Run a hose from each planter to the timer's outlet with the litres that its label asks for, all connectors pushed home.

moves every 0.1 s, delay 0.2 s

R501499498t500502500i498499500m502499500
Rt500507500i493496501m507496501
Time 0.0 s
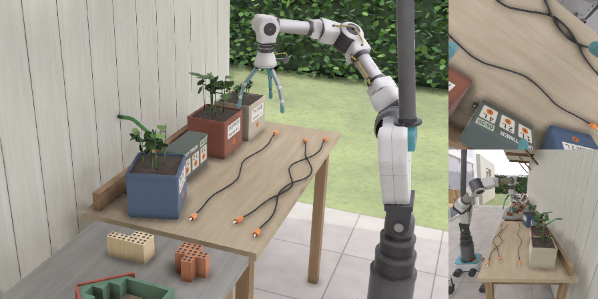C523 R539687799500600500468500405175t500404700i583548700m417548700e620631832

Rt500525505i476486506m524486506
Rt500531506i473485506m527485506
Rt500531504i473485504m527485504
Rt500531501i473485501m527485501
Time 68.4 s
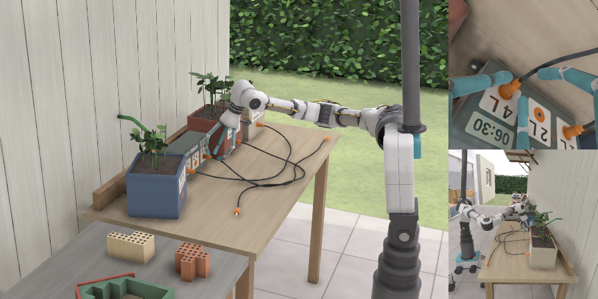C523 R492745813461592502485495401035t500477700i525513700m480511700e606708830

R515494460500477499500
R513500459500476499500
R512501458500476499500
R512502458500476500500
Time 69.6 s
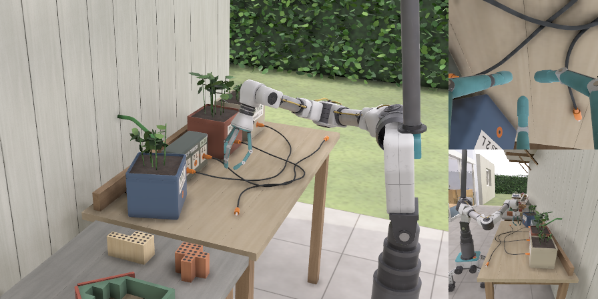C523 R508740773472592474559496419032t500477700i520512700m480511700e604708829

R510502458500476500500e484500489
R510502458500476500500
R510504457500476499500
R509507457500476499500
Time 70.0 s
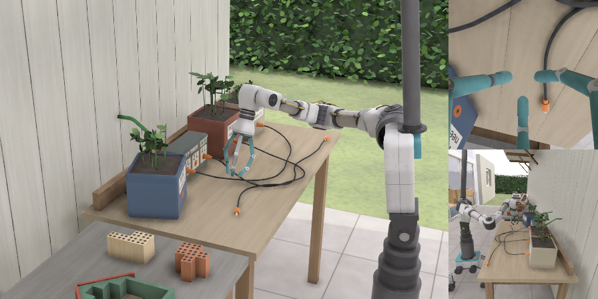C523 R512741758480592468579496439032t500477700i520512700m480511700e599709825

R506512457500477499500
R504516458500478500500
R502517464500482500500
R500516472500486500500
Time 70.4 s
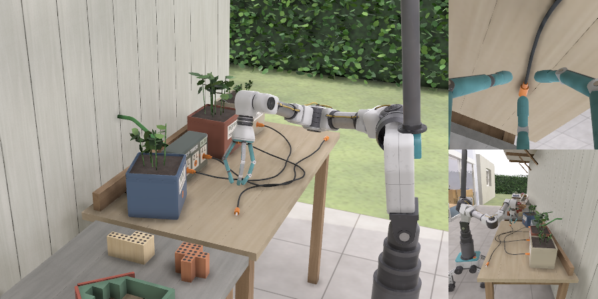C523 R515744744490593464593495463032t500477700i520512700m480511700e592709819

R500511483500491500500
hold
hold
hold
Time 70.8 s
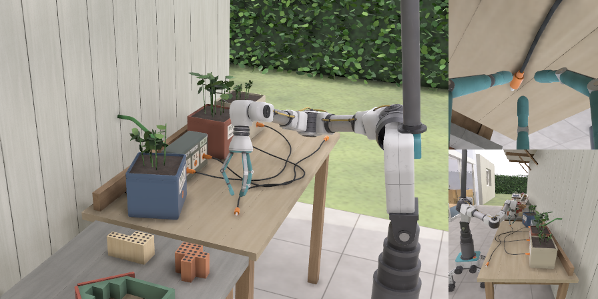C523 R516749734498593462598495481032t500477700i520512700m480511700e587712813

hold
R500506492
R500513485500501501500
R499520482
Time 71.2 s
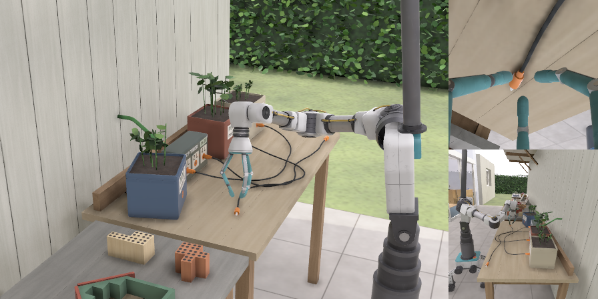C523 R516750734498593462598495482032t500477700i520512700m480511700e587712813

R499521484
R500520489
R500515493
R501509496501500500500
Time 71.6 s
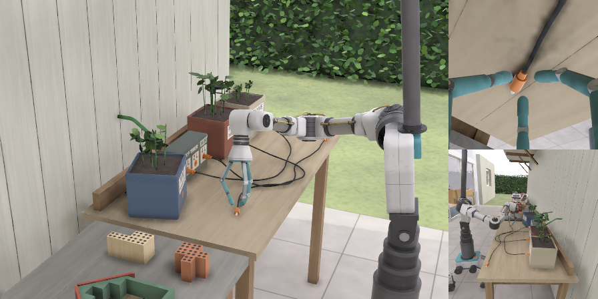C523 R515757729497593462598496482032t500477700i520512700m480511700e586716811

R501504498
hold
hold
R500501499t500505500i496497500m506497500
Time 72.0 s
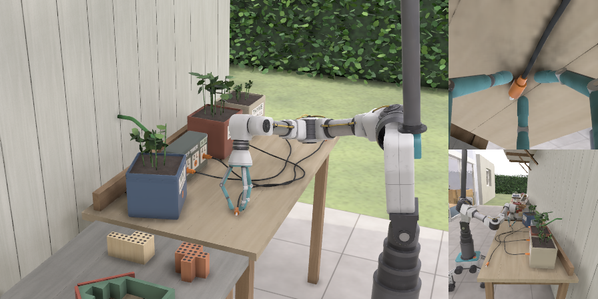C523 R515760728497593463598496482032t500477700i519511700m480511700e586718810

hold
R501501499t500505500i496497500m506497499
R501501499t500505500i496497500m506497499
R501501499t500501500m501499500
Ri496497501m500499500
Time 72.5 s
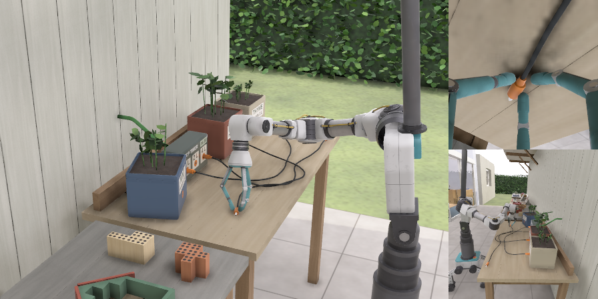C523 R515760728497593463598496482021t500482700i514509699m486509700e586718810

R501501498i496498500
R501501498i496497500
Ri495497500
R500501498
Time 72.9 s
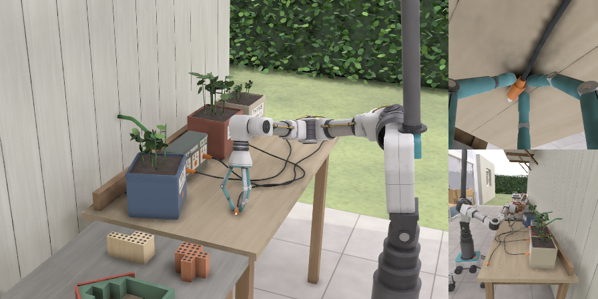C523 R515761728497593463598496482016t500483700i509505700m487509700e586718810

Rt500503499i500499500m502498499
R500500499t500509497i494496496m510494496
Rt500515495i487491493m518489493
Rt500517494i482488491m519487492
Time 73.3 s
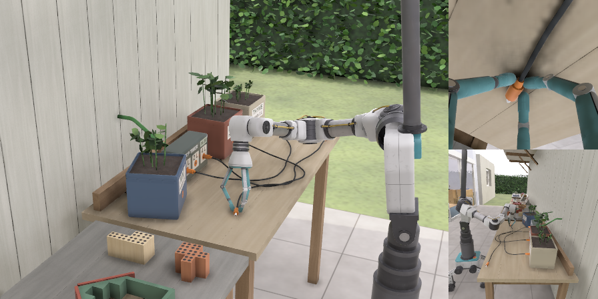C523 R515761728497593463598496482013t500483700i505504700m487508700e586718810

Rt500517494i484488492m513488494
R501497499500501500500i484489492m515488493
R501487499500503500500
R501474499500507500500
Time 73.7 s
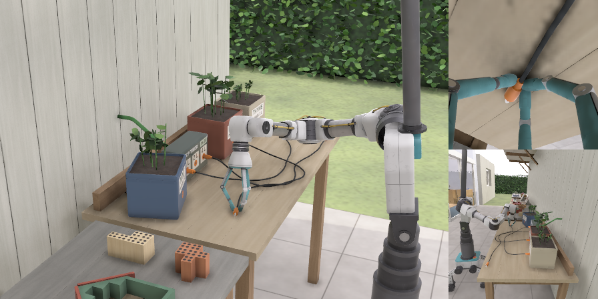C523 R515761728497593463598496482005t500485699i502503698m494507698e586718810

R499462499500513500500
R497458499500518500500
R492463499500521500500
R489472500500523500500
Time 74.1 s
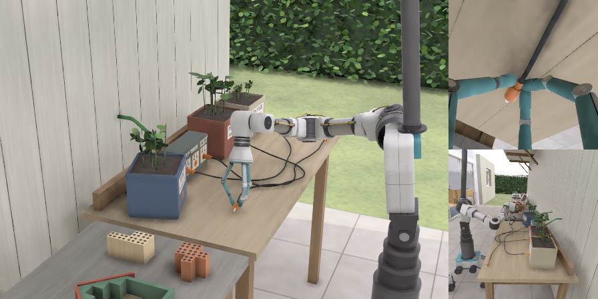C523 R515755728495593463597495475005t500485699i502503698m494507698e586716811

R487482500500524500500
R485487500500524501500
R484492499500524501500
R484495499500525501500e496497497
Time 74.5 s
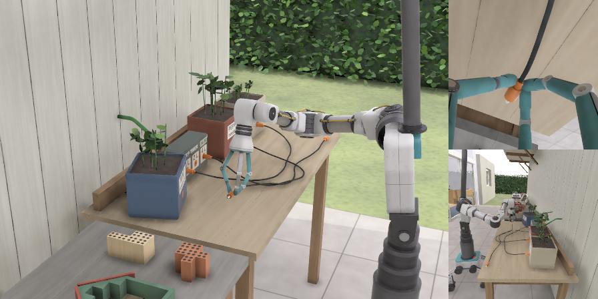C523 R511745728485593466587495451005t500485699i502503698m494507698e584712811

R483497500500525500500
R483498500500525501500
R482499500500525501500
R482500499500524501500
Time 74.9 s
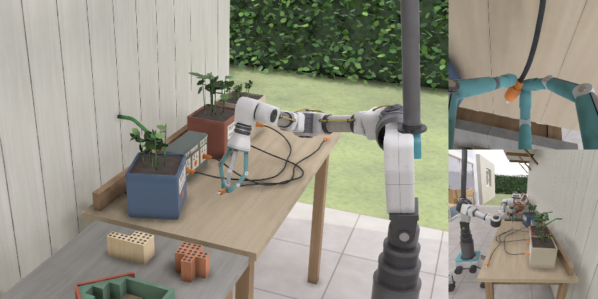C523 R505743729476593471570496428005t500485699i502503698m494507698e582711809

R481501499500524501500
R479502500500524501500
R477504500500525501500
R475506500500525500500
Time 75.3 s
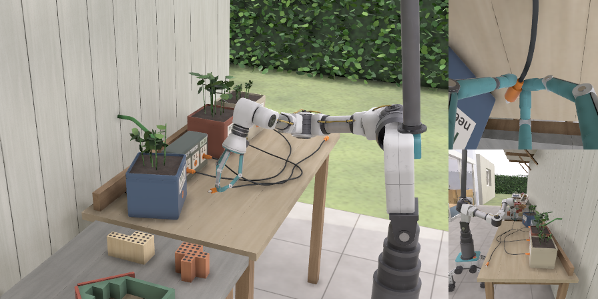C523 R498743729468592479547496412005t500485699i502503698m494507698e580711806

R474508499500523500500
R473511499500521501500
R474513500500517501500
R476513500500513501500
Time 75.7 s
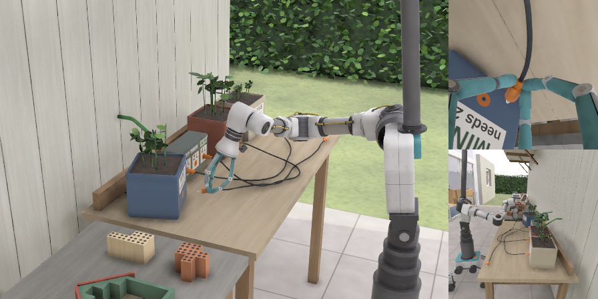C523 R489745730464592488520495402005t500485699i502503698m494507698e575712799

R484509500500508501500
hold
hold
hold
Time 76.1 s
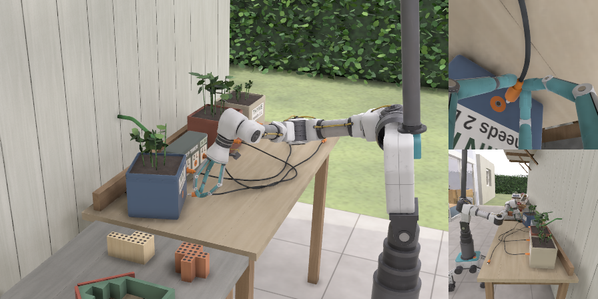C523 R481750731462592494503495400005t500485699i502503698m494507698e572713794

hold
R499498499500504499500
R498498498500507499500
R496497497500510499500
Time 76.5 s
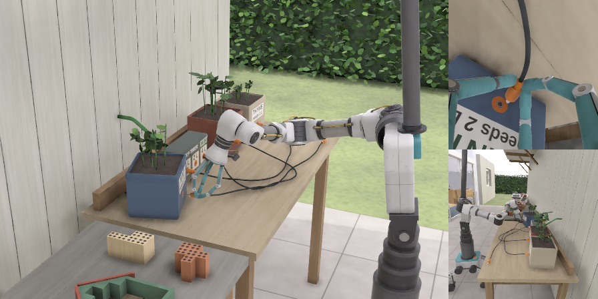C523 R480750731461592495502495400005t500485699i502503698m494507698e572713793

R496498496500511499500
R496497497500511499500
R497498498500510499500
R498498498
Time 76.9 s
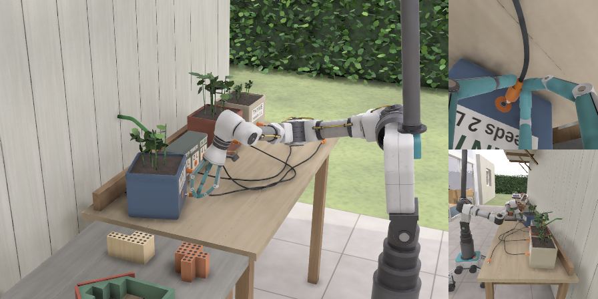C523 R479750731462593499491495401005t500485699i502503698m494507698e571713791

hold
hold
hold
R500498498501501499500
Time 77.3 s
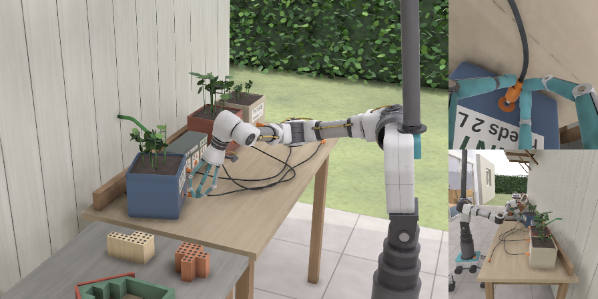C523 R478750731463593501484495401005t500485699i502503698m494507697e569712788

R498498498501502499500
R497498498
R495499499
R493499500
R492499500
